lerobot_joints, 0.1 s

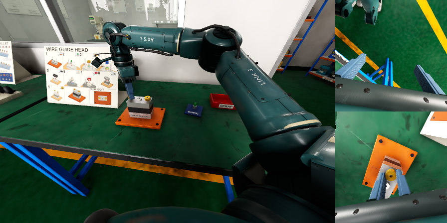R joints 114 17 -104 65 -67 94 -43, 548 -100 118, 0 0 -100, 100 -1 0, 23. L joints 25 133 1 111 138 -100 16, 265 387 240, 0 0 -100, 0 100 0, 110. Torso joints 242. Base. Head -28 37. Camera 106 -41 344, 70 -37 -60, -47 -88 0
{"right_j1.pos": 114.1, "right_j2.pos": 17.2, "right_j3.pos": -103.7, "right_j4.pos": 65.2, "right_j5.pos": -66.7, "right_j6.pos": 94.2, "right_j7.pos": -43.5, "right_grip.pos": 21, "left_j1.pos": 24.7, "left_j2.pos": 133.3, "left_j3.pos": 1.0, "left_j4.pos": 110.8, "left_j5.pos": 138.3, "left_j6.pos": -100.3, "left_j7.pos": 15.8, "left_grip.pos": 100, "t1.pos": 242.4, "forward.pos": 0.0, "left.pos": 0.0, "turn_left.pos": 0.0, "pan.pos": -28.0, "tilt.pos": 37.0}

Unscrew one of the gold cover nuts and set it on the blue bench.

{"right_j1.pos": 112.4, "right_j2.pos": 17.6, "right_j3.pos": -100.2, "right_j4.pos": 65.9, "right_j5.pos": -69.5, "right_j6.pos": 95.9, "right_j7.pos": -73.7, "right_grip.pos": 0, "left_j1.pos": 24.9, "left_j2.pos": 133.3, "left_j3.pos": 0.8, "left_j4.pos": 110.8, "left_j5.pos": 138.2, "left_j6.pos": -100.4, "left_j7.pos": 15.7, "left_grip.pos": 100, "t1.pos": 242.4, "forward.pos": -0.2, "left.pos": 0.0, "turn_left.pos": 0.0, "pan.pos": -28.0, "tilt.pos": 37.0}
